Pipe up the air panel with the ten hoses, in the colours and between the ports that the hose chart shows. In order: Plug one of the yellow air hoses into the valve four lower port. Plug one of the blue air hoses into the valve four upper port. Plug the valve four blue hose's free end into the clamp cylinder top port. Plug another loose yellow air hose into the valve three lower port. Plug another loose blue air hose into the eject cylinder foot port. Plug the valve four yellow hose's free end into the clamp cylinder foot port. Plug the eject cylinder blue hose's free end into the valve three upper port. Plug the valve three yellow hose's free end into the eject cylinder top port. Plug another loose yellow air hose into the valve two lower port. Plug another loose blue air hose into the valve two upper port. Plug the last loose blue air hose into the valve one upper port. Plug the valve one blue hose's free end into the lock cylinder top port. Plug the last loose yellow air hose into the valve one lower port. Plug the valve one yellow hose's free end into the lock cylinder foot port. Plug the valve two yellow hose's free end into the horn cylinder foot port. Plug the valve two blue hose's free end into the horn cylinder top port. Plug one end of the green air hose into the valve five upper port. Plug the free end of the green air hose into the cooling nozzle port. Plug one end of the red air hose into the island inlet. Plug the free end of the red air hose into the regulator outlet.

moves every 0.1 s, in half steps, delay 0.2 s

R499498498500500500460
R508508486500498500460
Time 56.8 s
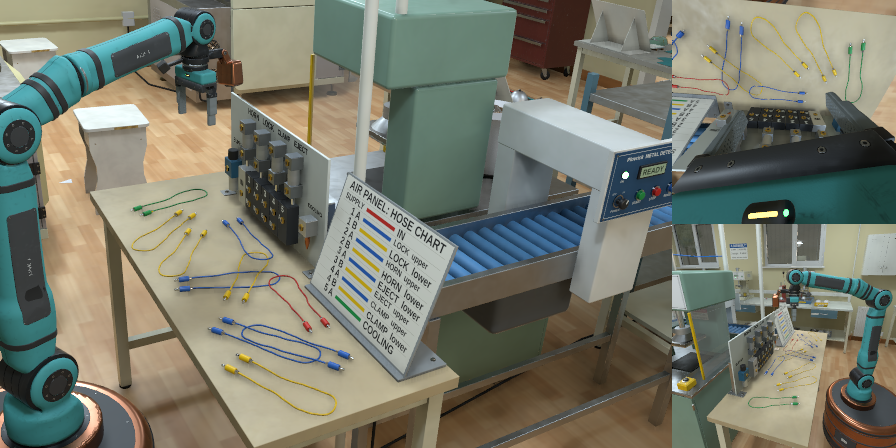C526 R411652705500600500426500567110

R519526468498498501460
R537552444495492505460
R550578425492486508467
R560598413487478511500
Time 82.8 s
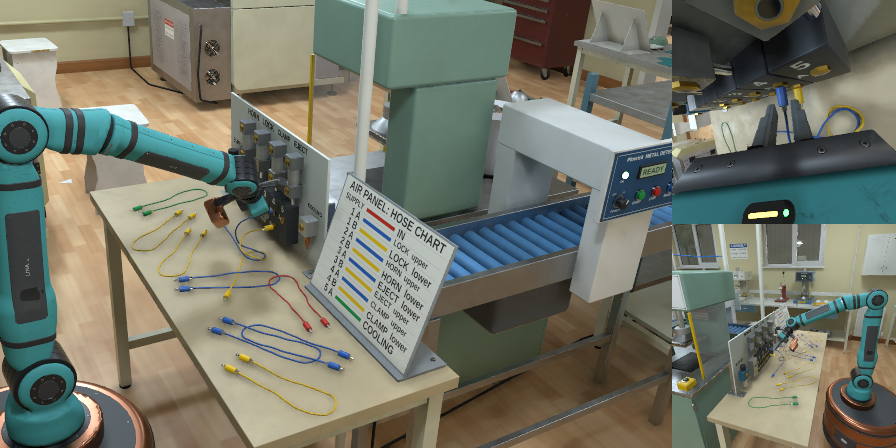C526 R451719709517575564548550428020

R423520553476408475500
R434526573478400469500
R440528579480396467500
R446524580484394467500
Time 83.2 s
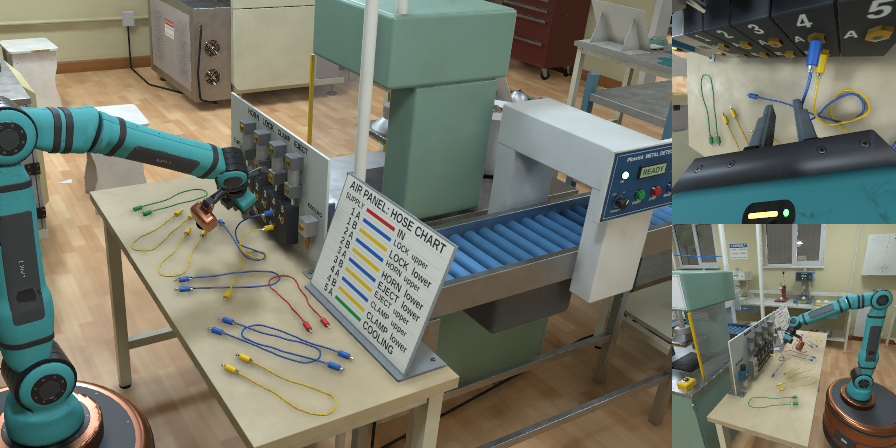C526 R436721713500582557582532453026

R451520578488396468500
R457520571492404469500
R464522562497416474500
R471526550499436481500
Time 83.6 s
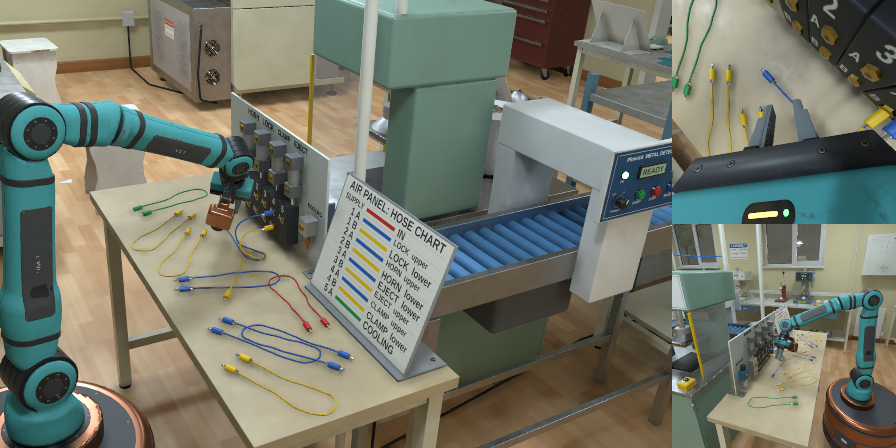C526 R427725727485589543599511511026

R480530536501458488500
R486522519502478494500
hold
hold
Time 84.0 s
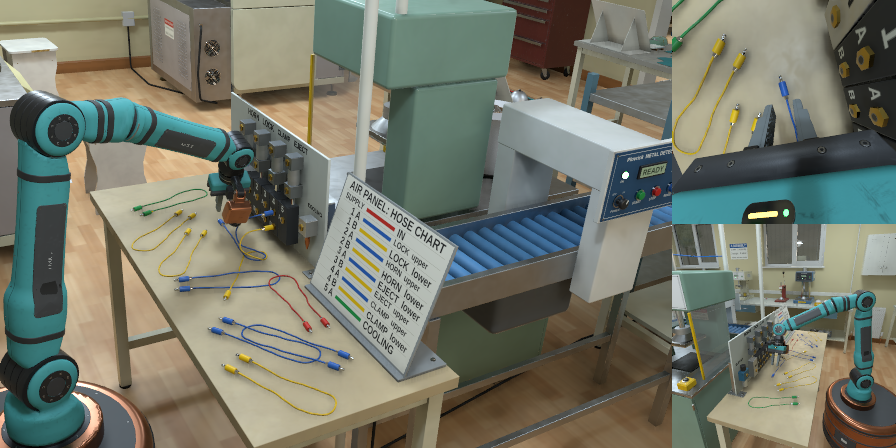C526 R422730736481591536589501546026

hold
R497508503500500500500
R495520509500498500500
R494536515500496500500
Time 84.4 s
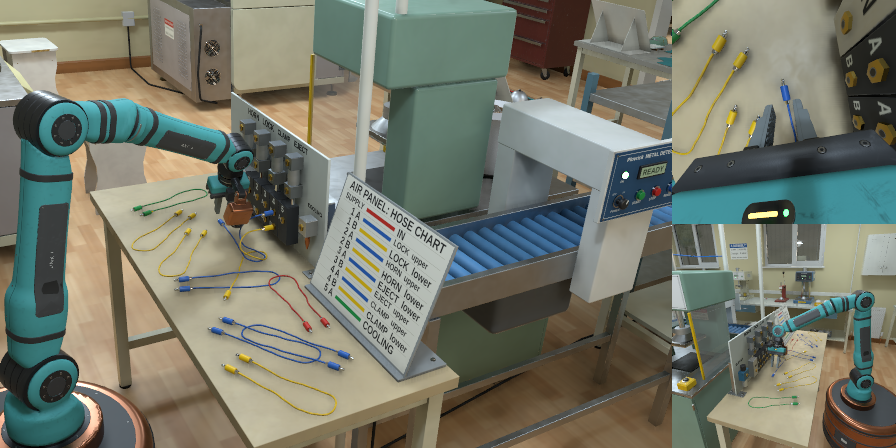C526 R422731736480591536588500548026

R493544517500496500500
R491546516500496500500
R491542516
R492532512
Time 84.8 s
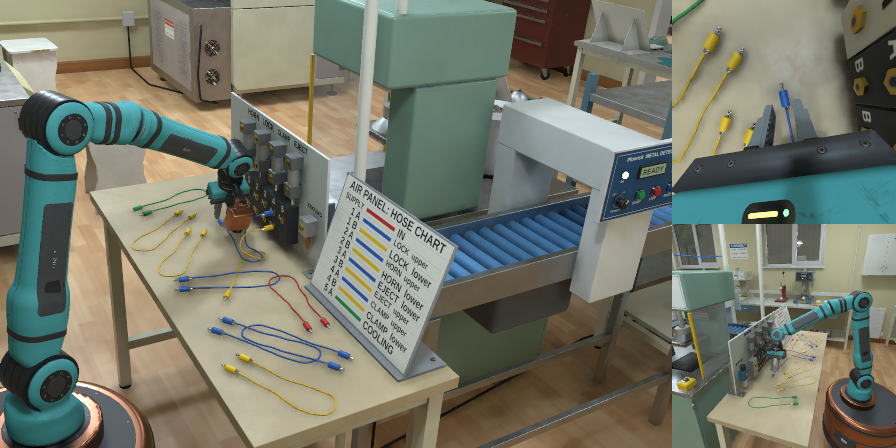C526 R421739739480591535587500550026

R493522509
hold
hold
hold
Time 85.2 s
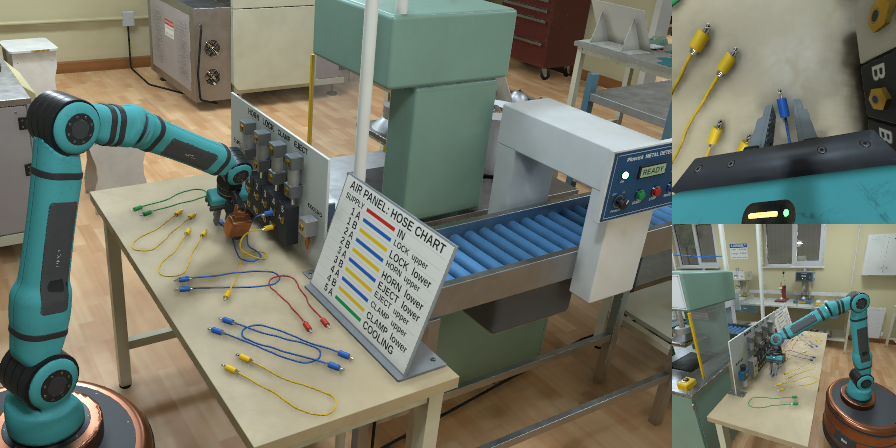C526 R420744741480591535587500550026

R499500498500498500474
hold
hold
R500500500
hold
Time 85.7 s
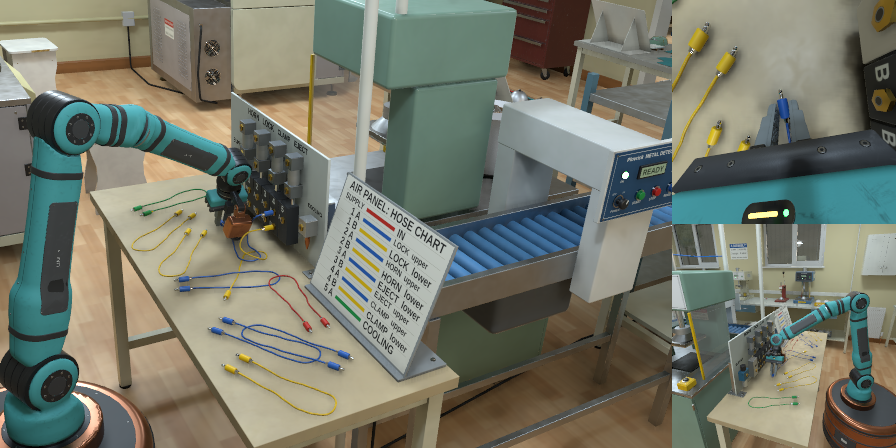C526 R420744741479591535586500551012

hold
hold
hold
R500472500500496500500
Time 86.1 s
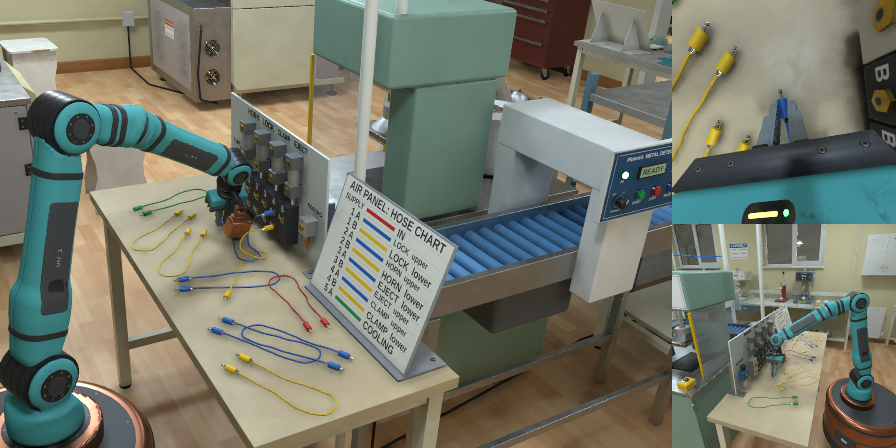C526 R420744741479591535586500551012

R497444497500490500500
R477410487501474498500
R453394474499456498500
R437392457497432497500
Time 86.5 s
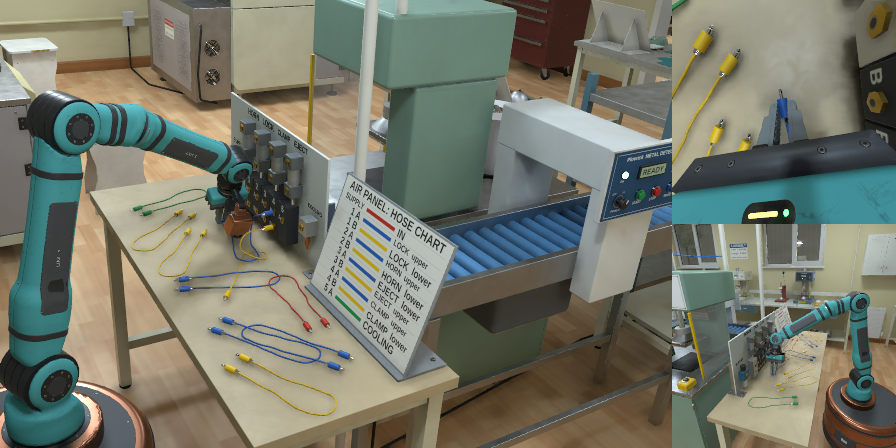C526 R420739741478591534584500554012

R436398447497414495500
R443412438499402498500
R452420435499396498500
R460428435499394498500
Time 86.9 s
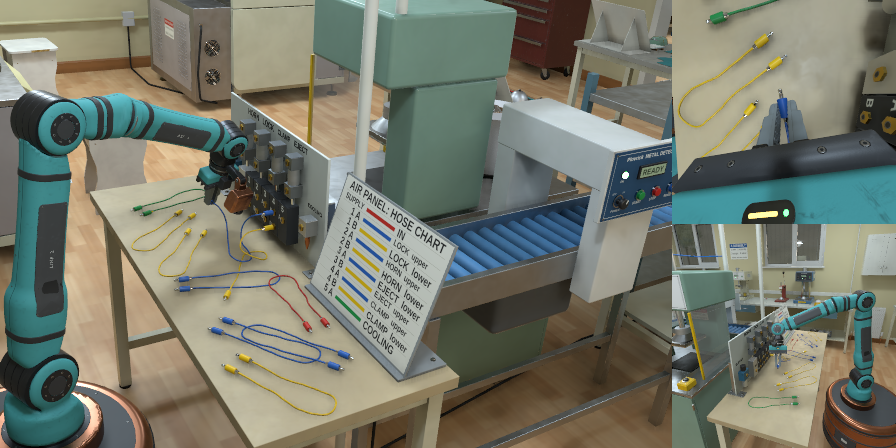C526 R410721734469593522556499583012

R466434436499392498500
R473438440498390499500
R482444447498390499500
R492446454498390501500
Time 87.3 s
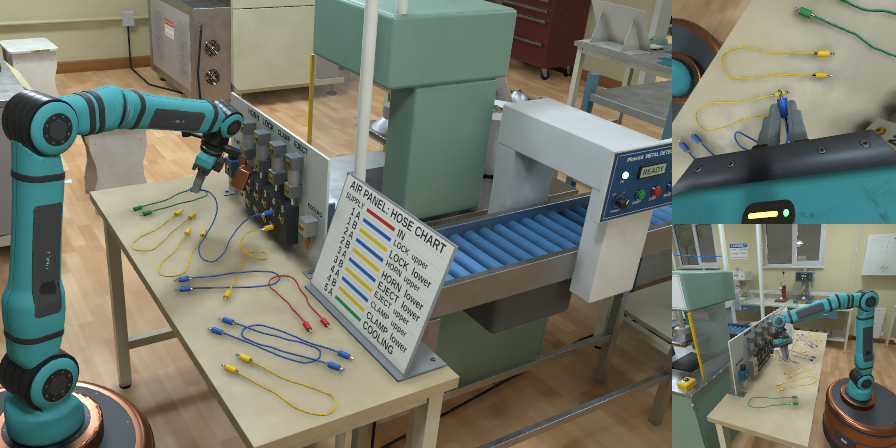C526 R403709723464593500496499600012

R501450459499390502500
R512450466499390502500
R521452471498390501500
R529454477498390499500
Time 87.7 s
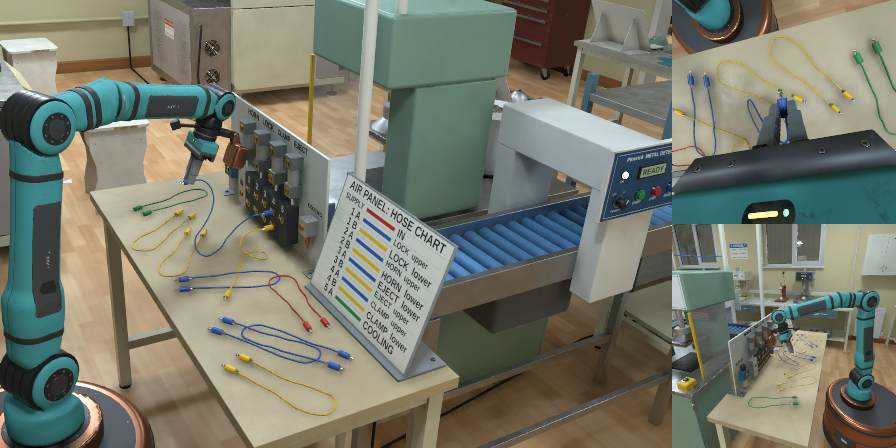C526 R402700716472593477435499576012

R533456480496390499500
R538458484498390499500
R542458485498388499500
R546460486498388499500
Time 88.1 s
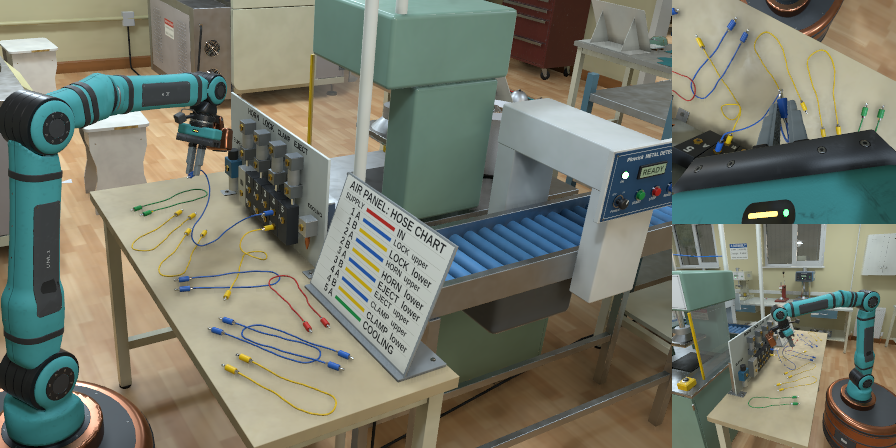C526 R407692712492593464402500520012

R547460488498390499500
R548460491497390497500
R550462491499390498500
R552464492499390498500
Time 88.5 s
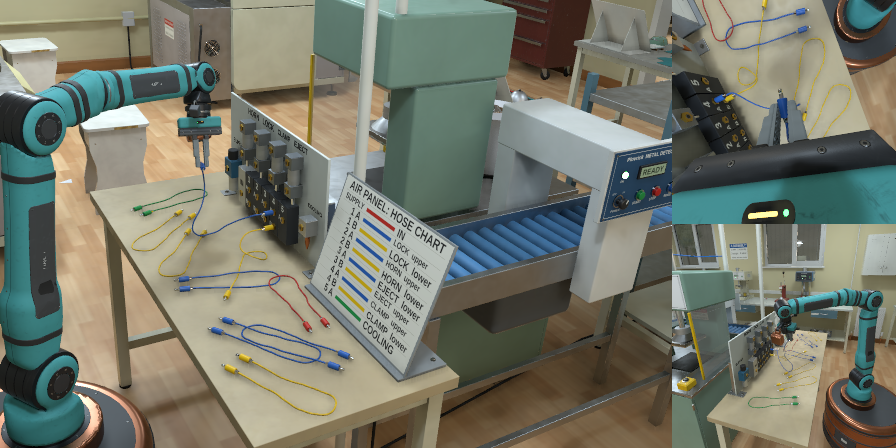C526 R415686710517592466411499454012

R554464492501390498500
R557466495501390496500
R559468498501390496500
R562472501501392496500
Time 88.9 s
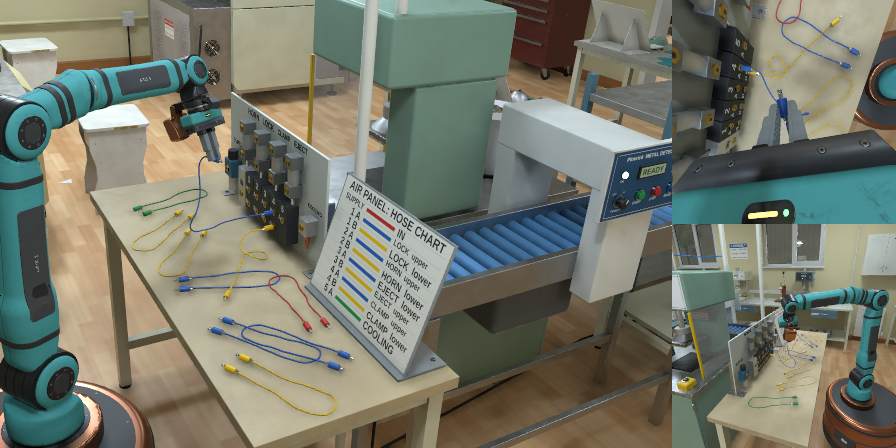C526 R424680709536592483458500409012

R565476506501396496500
R567484513501408496500
R569494520501424498500
R564506524501448498500
